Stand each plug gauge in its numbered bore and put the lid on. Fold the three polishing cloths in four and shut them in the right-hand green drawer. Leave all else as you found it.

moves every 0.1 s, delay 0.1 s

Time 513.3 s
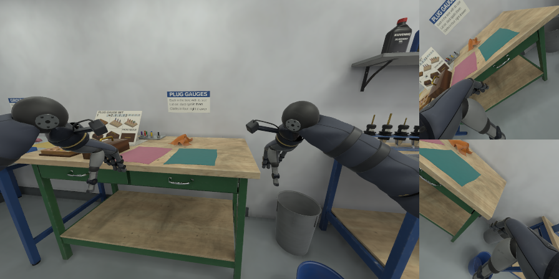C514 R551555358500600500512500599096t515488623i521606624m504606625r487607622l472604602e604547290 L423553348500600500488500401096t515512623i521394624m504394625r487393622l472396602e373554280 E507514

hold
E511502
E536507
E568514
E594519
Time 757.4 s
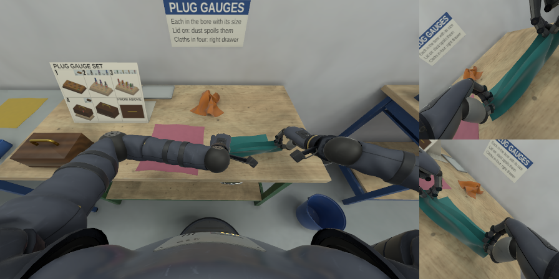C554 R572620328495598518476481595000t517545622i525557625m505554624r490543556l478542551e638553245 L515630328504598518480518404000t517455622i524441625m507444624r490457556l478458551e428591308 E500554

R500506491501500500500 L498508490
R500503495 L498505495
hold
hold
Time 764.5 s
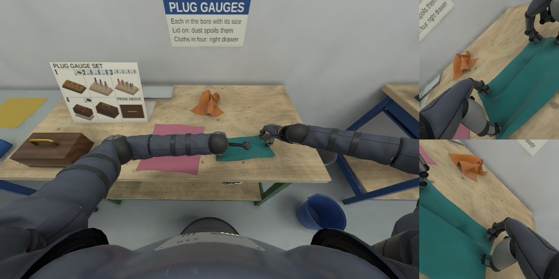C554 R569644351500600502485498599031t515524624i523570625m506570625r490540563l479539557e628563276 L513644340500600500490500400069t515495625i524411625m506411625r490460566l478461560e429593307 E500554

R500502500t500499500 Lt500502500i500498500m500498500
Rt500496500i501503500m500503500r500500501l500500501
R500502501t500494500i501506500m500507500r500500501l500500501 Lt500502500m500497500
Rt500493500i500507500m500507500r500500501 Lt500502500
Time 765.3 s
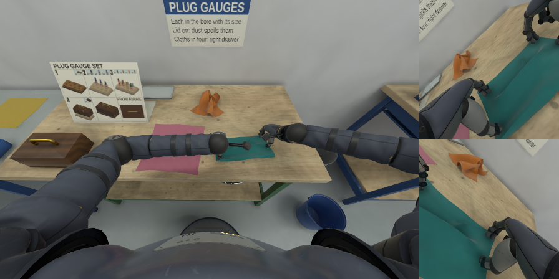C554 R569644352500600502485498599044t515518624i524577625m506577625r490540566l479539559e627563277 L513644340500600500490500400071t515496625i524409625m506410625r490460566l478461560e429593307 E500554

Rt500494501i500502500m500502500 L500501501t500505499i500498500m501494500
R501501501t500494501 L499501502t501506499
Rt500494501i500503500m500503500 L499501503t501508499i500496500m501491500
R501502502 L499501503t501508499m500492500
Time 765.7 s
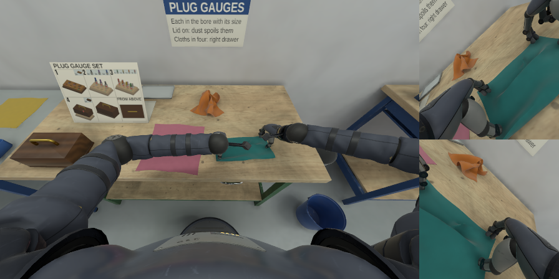C554 R569644352500600502485498599051t515513624i524578625m506579625r490540566l479539559e627563277 L513644341500600500490500400076t515499624i524408625m507407625r490460566l478461560e429593307 E500554

R501502502t500495500i500502500m500502500 L500501503t500509499i500496500m499490500
R501502502 L500501503t500508499
R501502502t499496500i500502500m500502500 L499501503t500509499i500496500m499493500
R501502502 L499500503i500496500m500498500
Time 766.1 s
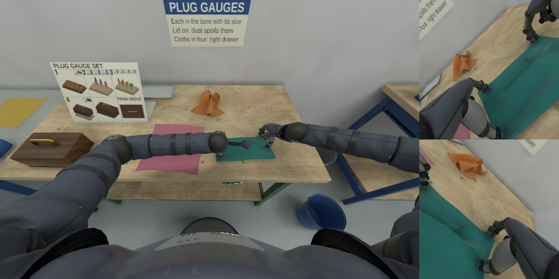C554 R569644353500600502485498599056t516509625i524581625m507581625r490540566l479539559e627563277 L513644342500600500490500401090t515507624i524404626m506399625r490460566l478461560e429593307 E500554

R502502502t499497500i500503500m500502500 L499500503t500505499i500494500
R502502502 L500500503t500499501i500497500m500501500
R502502502t498499499 L500500503t500496501m500501500
L500500502i500501500m500501500
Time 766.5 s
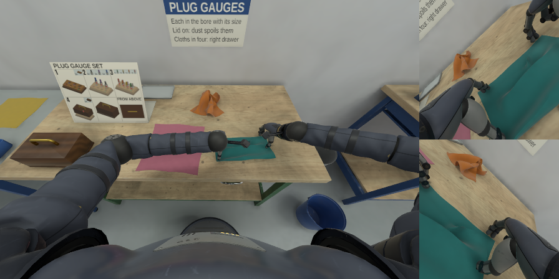C554 R569644354500600502485498599061t516507625i524583625m507583625r490540566l479539559e627563278 L512644343500600500490500400096t515511623i524398625m506398625r490460566l478461560e429593307 E500554

Rt498501500 L500500502m500501500
R501501501t498503500 Lm500501500
Lt499499501
Rt498504500
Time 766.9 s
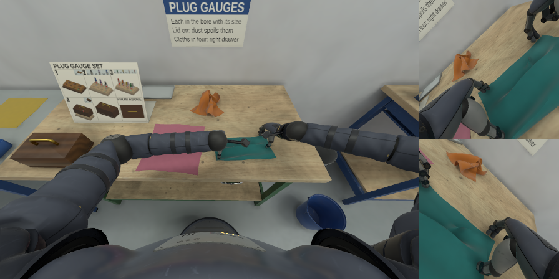C554 R570644354500600502485498599062t515507624i524584625m507583625r490540566l479539559e627563278 L512644343500600500490500400094t516508624i524399625m506399625r490460566l478461560e429592307 E500554

Rt498504500
hold
R501499500t498504500 L500499500
R501496500t499504500 L500497500
R501489500 L500493500e501494503
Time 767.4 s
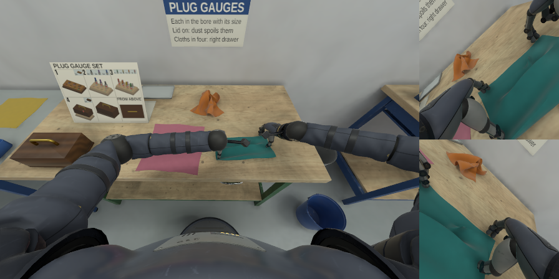C554 R570644354500600502485498599059t514509624i524584625m507583625r490540566l479539559e627563278 L512644343500600500490500400094t515507624i524399625m506399625r490460566l478461560e429592307 E500554

R501482499t501501500 L500488500e501492504
R501478498t501499500 L501486499e502493504
R502478496 L503487499
R502482496500497500500t501499500i500499500 L504490500t500497500i500502500m500502500
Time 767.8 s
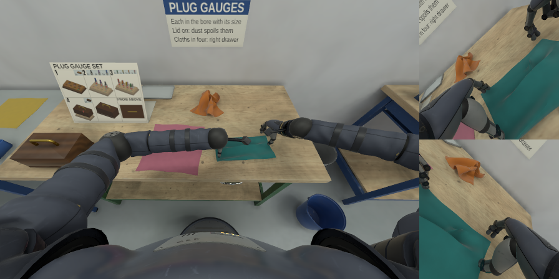C554 R570638354500600502485498599056t514512624i524584625m507583625r490540566l479539559e628560276 L512640343500600500490500400093t515507624i524399625m506399625r490460566l478461560e429590309 E500554

R501490497500493500500 L503495500t500493502i500504501m500504501r500499498l500500498
R502496498499489500500t501501500i500498500m500499500 L503498499t500499500i500501500m500501500r500499500l501500500
R501497498499485500500e503491496 L503499500500499500500t500494501i500503501m500504500r500500499l500500499
R501496498500483500500t500503500 L503499500t500501499i500501500r500500501l500500501
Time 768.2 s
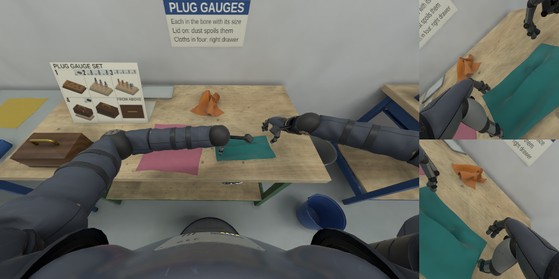C554 R571633352500600502476498597057t515511624i524583625m507583625r490540566l479539559e630557273 L514637343500600500490500400086t515503625i524401626m506402626r490459565l479461559e430589309 E500554

R501497498500483500500t500508500i500497500m500497500r500500499l500500499 L504499500t500499499i500503500
R501497497500483500500t500502500i500499500m500499500r500500501l500499500 L504499499t500500499i500502499m500503500
R502497497500483500500t500506500i500496500m500497500r500500499l500500499 L504500500t500498499i500502499
R502497497500483500500t500498500i500499500r500500501l500500501 L505500500t500496500i500503500m500504500
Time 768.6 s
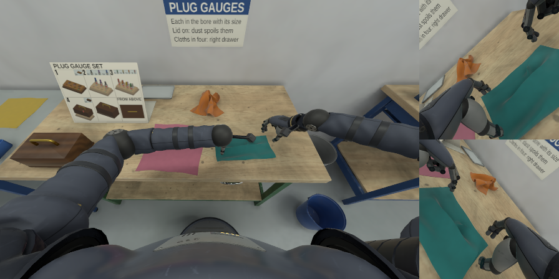C554 R571631351500600501452499588049t515516624i524580625m507581625r490540565l479539559e631554272 L516637343500600500491500400082t515502625i524404626m506405625r490460566l478461560e432589310 E500554

R502497497499483500500 L505500500t500498500i500501500m500501500
R501497497500482500500t500498500i500499500m500499500 L505500500t500491501i500505501m500505500r500500499l501500499
R501497497500482500500 L505501500t500497500i500502500m500503500r500501500l501500500
R502498496500483499500t500502500 L505501500t500496500i500504500m500505500
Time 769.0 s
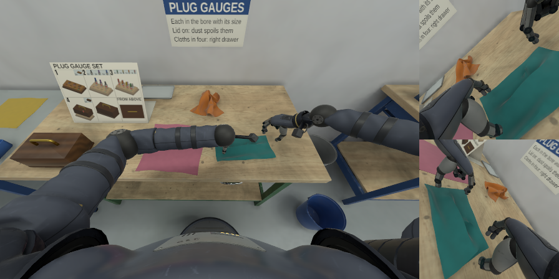C554 R572630350499600501432499573049t515515624i524579625m507579625r490540566l479539560e631553271 L518637343500600500491500400075t515498625i524407626m506408625r490459566l478461559e434589310 E500554

R501497496500483499500t500507500i500497500m500497500r500500498l500500498 L505500500500499500500t500499499
R501497496500482500500t500502500i500499500m500499500r499500500l500500499e498501504 L505500500t500497500i500503500m500505500
R501497496500482500500t500506500i500496500m500497500r500500499l500500499e497501506 L505500499t500497500i500503500r500499500
R501498496500483500500t500501500i500499500m500499500r500500501l500500501e497502506 L505500499t500495500i500503500m500505500
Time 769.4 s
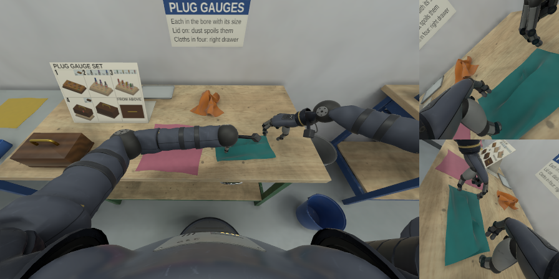C554 R573629348500600501415499553042t515519624i524576625m506577625r490540565l479539559e631555272 L520637343500600500492500400066t515493624i524411626m506413625r490460566l479461559e436590310 E500554

R501498496499483500500t500505500i500497500m500498500r500500499l501500500e497502506 L505501500i500503500
R502497497499483500500t500501500i500499500r500500501l500500501 L505500501t500496500i500503500m500504500
R502497497500482500500t500498500 L505500500t500497500i500504500
R502498496500483500500t500498500i500499500m500498500 L505500500t500496500i500504500m500504500
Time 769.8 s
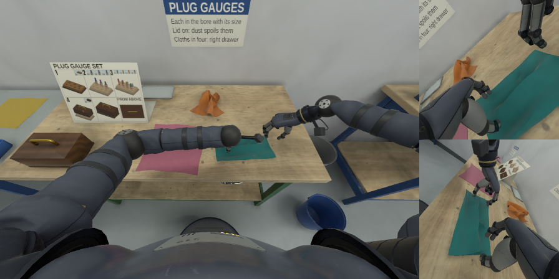C554 R573628347499600500405499530037t515522624i524574625m506575625r490540565l479539559e629555275 L522637343500600500492500400057t515489624i523415626m506418625r490460566l479461560e439590310 E500554

R501497497500484500500 L505500500i500504500
R501498497500486499500t500502500m500500501 L504500500t500496500i500504500m500503500
R501498497500488499500t500507499i500498500m500499500r500500498l501500499 L503500500i500505500m500502500
R501499498499491500500t500502500i500499500r500500499l501500500 L502500500500499500500i500501500
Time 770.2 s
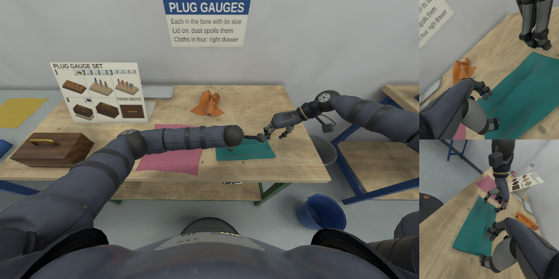C554 R574627346500600501400499507038t515521624i524573625m506574625r490540566l478539560e628556278 L524637343500600500492500400049t515485624i523419626m506422625r490460566l479461560e441590310 E500554

R500499499499494500500t500499500m500499500r499500500 L502500499t500493499i500504499m500505499r500500498l500500498
R500500499i500501500r500500501 Lt500501500i500501500m500501500r499500500l500501500
R500500500500499500500 L500500500t500497500i500504500m500502500l500501500
Lt500503500i500501500m500498500r500500501l500500501
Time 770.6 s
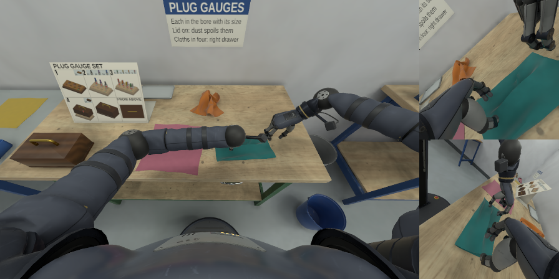C554 R574626345500600500400500497035t515522624i524572625m506573625r490540566l479539560e627557279 L525637343500600500493500400040t515480624i523423625m506426625r490460565l479461558e442590310 E500554

Lt500501500
Li500499500
L500500500
L501501500500499500500
L503502500500496500500t500497500i500502500m500501500
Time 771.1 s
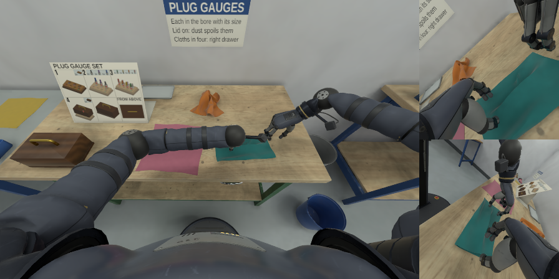C554 R574627345500600500400500497036t515521624i524573625m506573625r490540566l479539560e627557280 L525637343500600500493500400043t515482624i523424625m506424625r490460566l479461559e442590310 E500554

L505504500501494500500t500493499i500504499m500503499r500500498l500500498
L507505501501492500500t500499500i500501500m500501500r499500500l501500500
L507506501500492500500t500495500i500503500m500503500r500500499l500500499e516501499
L506506501500493500500t500501500i500500501m500499500r500500501l500500501
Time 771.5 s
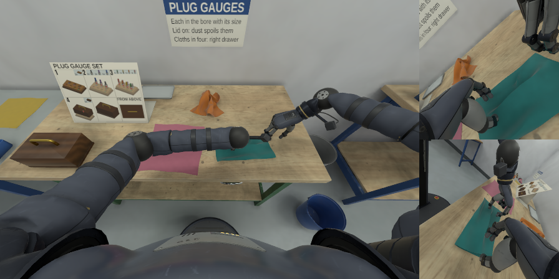C554 R574626345500600500400500497036t515521624i524573625m506573625r490540566l479539560e627557280 L527639343500600501501501400036t515478624i523427625m506426624r490460565l479461558e446591309 E500554

L504505501500495500500t500495500i500503500m500502500r500500499l500500499
L502506500t500503500i500499500m500500501r500500501l500500501
L500506500
L500507500
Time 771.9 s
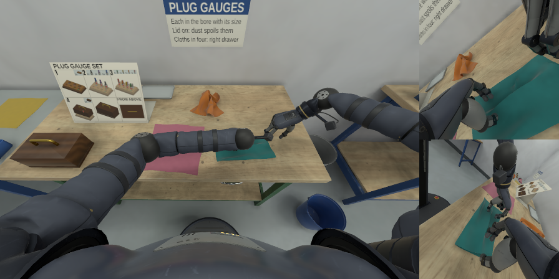C554 R574627345500600500400500497036t515521624i524573625m506573625r490540566l479539560e626557280 L529641344500600500508500400034t515476624i523428625m506427625r490460565l479461559e450592309 E500554

L500506500
L500504500
hold
hold
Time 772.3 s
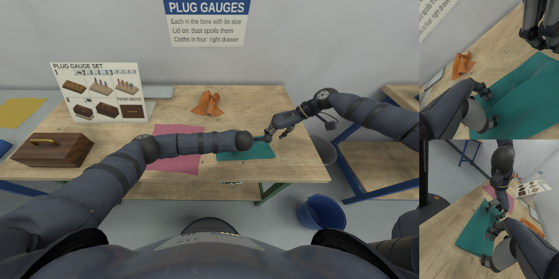C554 R574627345500600500400500497036t515521624i524573625m506573625r490540566l479539560e627557280 L529644344500600500508500400038t515480624i523426625m506426626r490460566l478461560e450593308 E500554

Lt500498501i500503500m500503500
Lt500495500m500504499r500500499l501500499
Lt501488498i500506499m500507498r500500497l501500497
Lt501485497i499508499m500508498
Lr500500497
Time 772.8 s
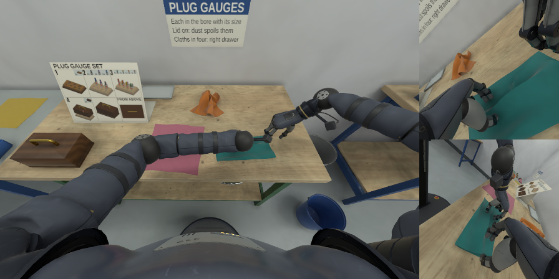C554 R574627345500600500400500497036t515521624i524573625m506573625r490540566l479539560e627557280 L529644344500600500508500400030t515475624i523430625m506430625r490460565l479461559e450593308 E500554

Li500505499m500504499r500500497l501500497
Lt499508503i501497501m500497502r500500503l500500503
Lt499505502i501499501m500499501r500500503l500500503
Lt499504502i501500501m500500502r500500504
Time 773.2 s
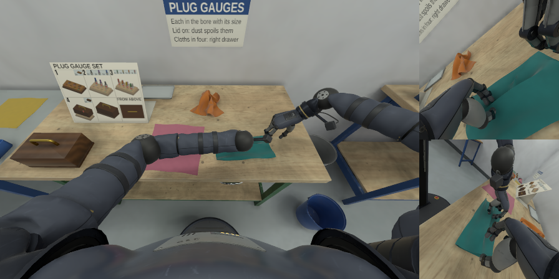C554 R574627345500600500400500497036t515521624i524573625m506573625r490540566l479539560e627557280 L529644344500600500508500400014t516465622i523436624m506436624r490460562l479461556e450593308 E500554

Lt500497500i500502500m500502500r500500501
Lt501491498i499504499m500504499r500499498l500500498
Lt500501500i500501500m500501500r499500500l500500501
Lt499500500i500503500m500503500r500500501l500500501
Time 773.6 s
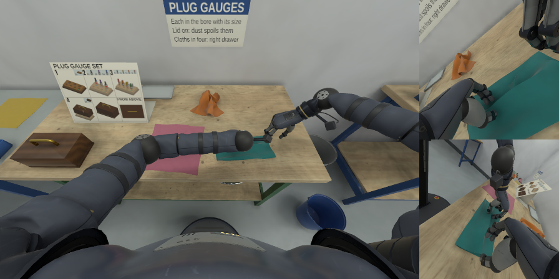C554 R574627345500600500400500497036t515521624i524573625m506573625r490540566l479539560e627557280 L529644344500600500508500400015t516467624i524436625m506436625r490460565l479461559e450593308 E500554

Lt499500500i501500500m500501500r500500501l500500501
Lt500500501i500502500m500502500
Lt500496499i500502499m500502499
Lt500501501i500501501m500501501
Lt500496499i500501500m500502500
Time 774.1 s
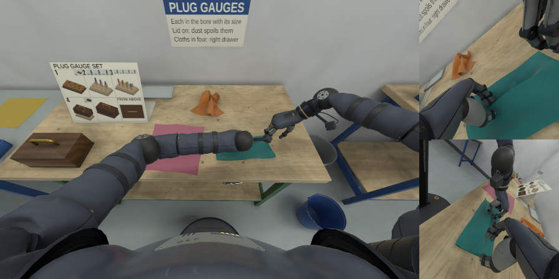C554 R574627345500600500400500497036t515521624i524573625m506573625r490540566l479539560e627557280 L529644344500600500508500400011t515465624i524440625m506440625r490460566l478461559e450593308 E500554

Lt500499501i500501501m500502501
Lt500497499i500502499m500502499
Lt501492498i499505499m500504499r500500498l501500498
Lt501488496i499507498m500506497r500500497
Lt501487495i499507498m500506497l501500497
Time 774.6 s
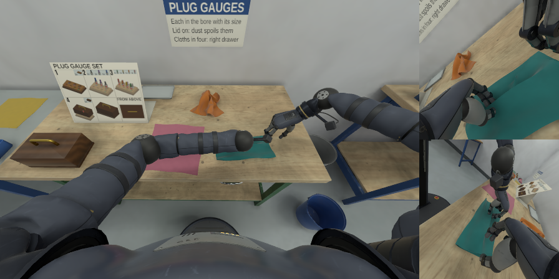C554 R574627345500600500400500497036t515521624i524573625m506573625r490540566l479539560e627557280 L529644344500600500508500400005t515462623i524442625m506442625r490460565l479461559e450593308 E500554

Lt502482492i498509496m499509495r500500497
Lt502480491i498510496m499509496r500500497l501500498
Lt502479490i498510496m499510495l500500498
Li498511496r500500497l500500498
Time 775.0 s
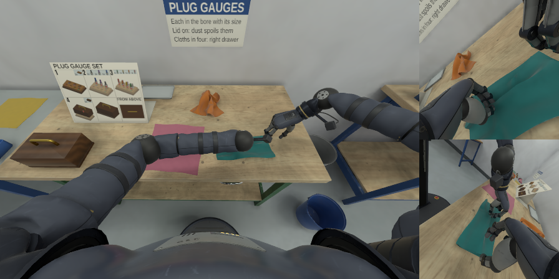C554 R574627345500600500400500497036t515521624i524573625m506573625r490540566l479539560e627557280 L529644344500600500508500400000t516457622i523445624m505446623r490460562l479461556e450593308 E500554

Lt502479489m500510495l500500498
Li498512495r500499497l500499498
Lt502478489l500499498
Lm500510495
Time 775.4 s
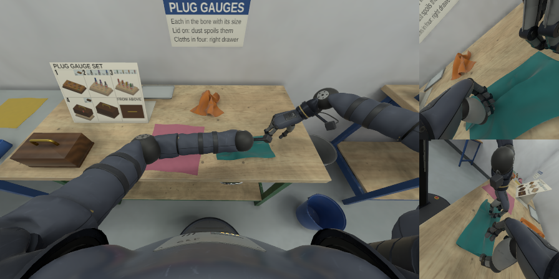C554 R574627345500600500400500497036t515521624i524573625m506573625r490540566l479539560e627557280 L529644344500600500508500400000t516456622i523445624m505446623r490459558l479460553e450593308 E500554

Lr499499498l500499499
Ll500499499
hold
Lr500498499l500499499
L500497501
L499493502
L499489503
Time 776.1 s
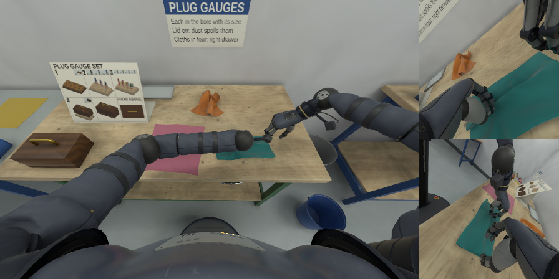C554 R574627345500600500400500497036t515521624i524573625m506573625r490540566l479539560e627557280 L529643344500600500508500400000t516456622i523445624m506446623r490457556l478458551e450593308 E500554

L499488504
L499489506
L499492509
L498496512
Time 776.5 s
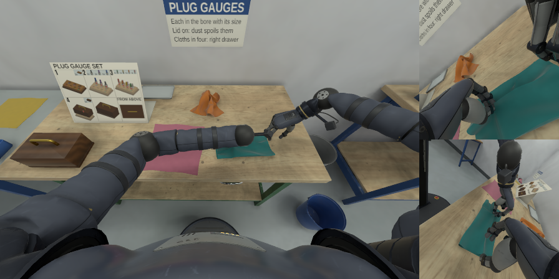C554 R574626345500600500400500497036t515521624i524573625m506573625r490540566l479539560e627557280 L528639346500600500508500400000t516456622i523445624m506446623r490457556l478458551e450591309 E500554

L498500513
L498502511
L499502508
L500501505
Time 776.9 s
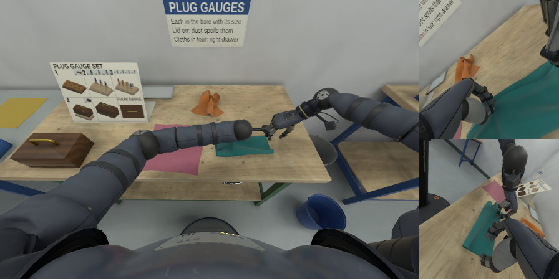C554 R574627345500600500400500497036t515521624i524573625m506573625r490540566l479539560e627557280 L528639351500600500508500400000t516456622i523445624m506446623r490457556l478458551e450590310 E500554

hold
hold
hold
L499498498500501500500
L499496497500503500500e496495503
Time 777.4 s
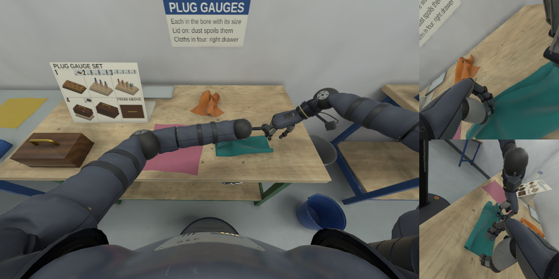C554 R574627345500600500400500497036t515521624i524573625m506573625r490540566l479539560e627557280 L528639352500600500508500400000t516456622i523445624m506446623r490457556l478458551e450590310 E500554

L498493496500505500500
L498490495500507500500
L498489494500509500500
L498489494500509500500
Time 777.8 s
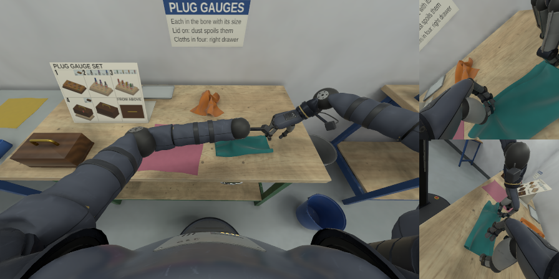C554 R574627345500600500400500497036t515521624i524573625m506573625r490540566l479539560e627557280 L527635350500600500499500400000t516456622i523445624m506446623r490457556l478458551e447588311 E500554

L499492495500507500500
L500495497499504500500
L500498499
hold
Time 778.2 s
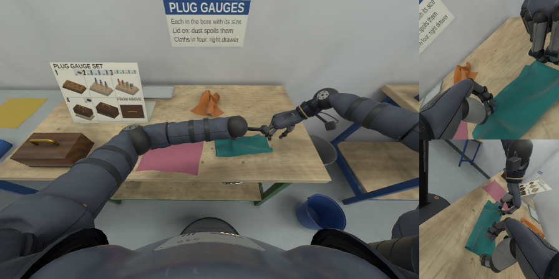C554 R574627345500600500400500497036t515521624i524573625m506573625r490540566l479539560e627557280 L527633349500600500491500400000t516456622i523445624m506446623r490457556l478458551e444587312 E500554

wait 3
R500500500500501500500
R499501501500503500500
R498502503500506500500
R498503505500509500500
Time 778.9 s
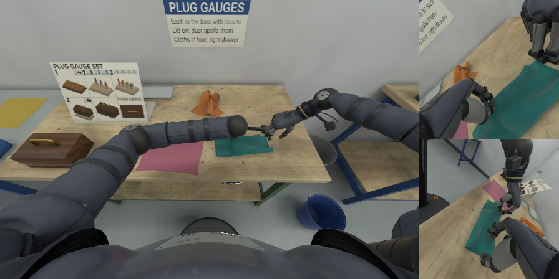C554 R574627345500600500400500499036t515521624i524573625m506573625r490540566l479539560e627557279 L527633349500600500491500400000t516456622i523445624m506446623r490457556l478458551e444586312 E500554

R497504506500512500500
R496505507500514500500e501497499
R496506508500516500500
R496506509501517500500
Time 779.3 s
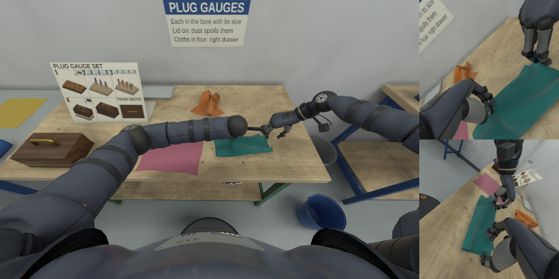C554 R573629348500600499401500515036t515521624i524573625m506573625r490540566l479539560e627557279 L527632349500600500491500400000t516456622i523445624m506446623r490457556l478458551e444586312 E500554

R496506509501517500500
R496506509500517500500
R495506509500517500500
R495506509500516500500
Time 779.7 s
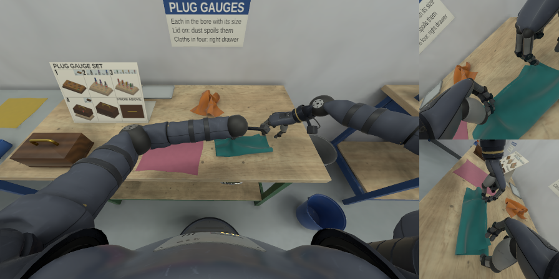C554 R571631352500600500408500540036t515521624i524573625m506573625r490540566l479539560e627556278 L527632349500600500491500400000t516456622i523445624m506446623r490457556l478458551e444586312 E500554

R496506509500516500500
R496505508501515500500
R496504506501513499500e498494504
R497504505500511499500e498493504
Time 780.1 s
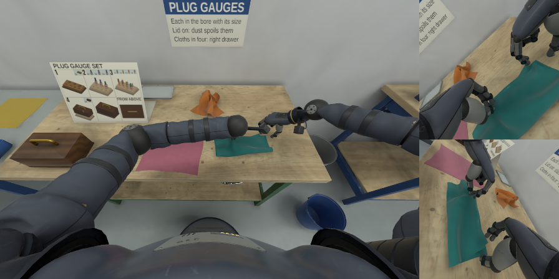C554 R570634356499600500420500560036t515521624i524573625m506573625r490540566l479539560e627556279 L527632349500600500491500400000t516456622i523445624m506446623r490457556l478458551e444586312 E500554

R498502504500507500500e498494504
R499502502500504500500e499497502
hold
R500500500
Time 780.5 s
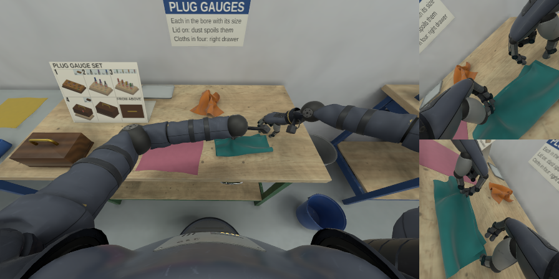C554 R569634357500600500428500569036t515521624i524573625m506573625r490540566l479539560e626553281 L527632349500600500491500400000t516456622i523445624m506446623r490457556l478458551e444586312 E500554

hold
hold
R500498501 L499497498
R501496502 L499493495
R502492503 L499487491
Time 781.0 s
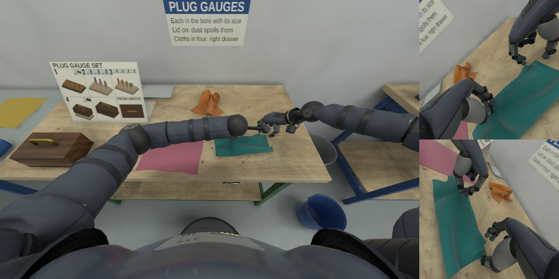C554 R569634357500600500428500569036t515521624i524573625m506573625r490540566l479539560e626553281 L527631348500600500491500400000t516456622i523445624m506446623r490457556l478458551e444586312 E500554

R503490503 L498483487e497492502
R503489503 L498482484
R502490503500501500500m500499500 L498484482
R502493503500504500500t500505500i500498500m500497500r500500499l500500499 L498489481
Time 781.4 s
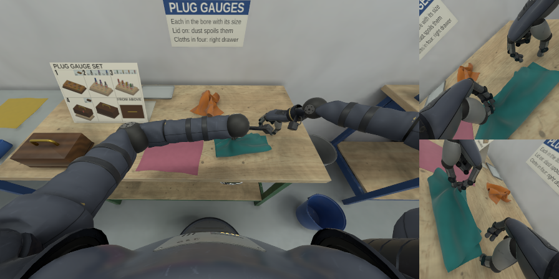C554 R570631359500600500428500569036t515521624i524573625m506573625r490540566l479539560e626552281 L526626343500600500491500400000t516456622i523445624m506446623r490457556l478458551e443585313 E500554

R501496502500508500500t500502500r499500500l499500500 L499493481
R500498501500511500500t500504500l500500499 L499498479
R500499500500513500500t500500501i500498500m500498500r500500501l500500501 L499500477
R499499500500514500500t500503500i500499500r501500500l501500500 L498503476
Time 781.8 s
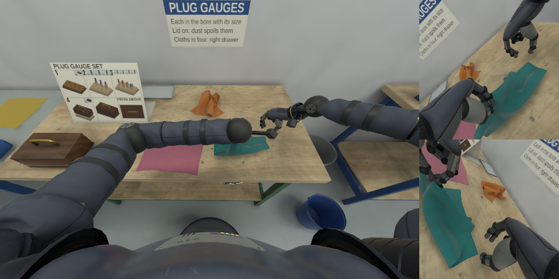C554 R571629360500600500436500576031t515524624i524571625m506570625r490540566l478539559e626550280 L526623335500600500491500400000t516456622i523445624m506446623r490457556l478458551e442585312 E500554

R500500499500514500500t500501500i500498500 L499506476501501500500e501505498
R499502499500512500500t500500499 L499509477504501500500
R499502499500509500500i500498500m500499500 L499510480506500500500
R499502499500508500500r499500500 L500512482508500499500
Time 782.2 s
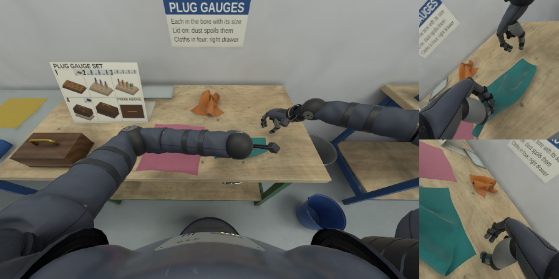C554 R570629360500600500452500587028t515526624i524569625m506569625r491540566l479539559e627549280 L525625325501600503490503401000t516456622i523445624m506446623r490457556l478458551e443588311 E500554

R499502498500507500500t500499500i500501500 L500513483510500499500
R499502498500507500500t500503500i500499500m500498499 L500515483510500499500
R500503498500507500500t500502501m500499500 L500515484509500499500
R499503499500506500500t500502500m500498500 L500515485509500500500
